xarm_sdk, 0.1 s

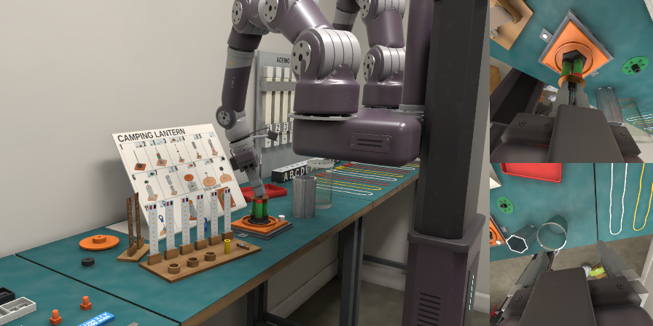R 323 -433 254, 0 0 -100, 0 -100 0, 94. L 345 -44 110, -32 -19 -93, 51 -86 0, 15. Base. Camera -304 978 407, 56 -81 -18, -82 -57 2
right.set_servo_cartesian([323.1, -433.2, 253.8, -179.9, 0.1, 0.0])
right.set_gripper_position(850)
left.set_servo_cartesian([345.2, -43.8, 110.4, 179.7, 21.8, 30.4])
left.set_gripper_position(131)
base.move(0.0, 0.0, 0.0)

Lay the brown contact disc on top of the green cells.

right.set_servo_cartesian([322.7, -433.1, 254.1, -179.9, 0.1, 0.0])
left.set_servo_cartesian([345.4, -43.9, 109.6, 179.8, 21.8, 30.5])
left.set_gripper_position(267)
base.move(-0.1, -0.2, 0.0)
